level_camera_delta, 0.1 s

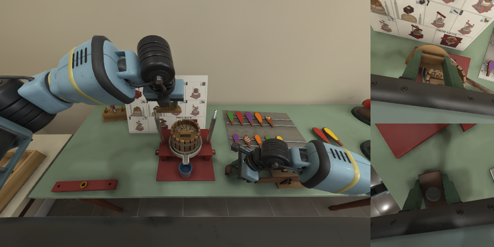R 198 533 205, -35 93 11, 30 0 95, 35. L -61 289 357, -1 89 46, 100 0 0, 39. Base. Head 0 48. Camera 551, 0 74 67, 100 0 0

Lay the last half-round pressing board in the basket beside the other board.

R500500500500500500490 L541509476500500500462 B500500500
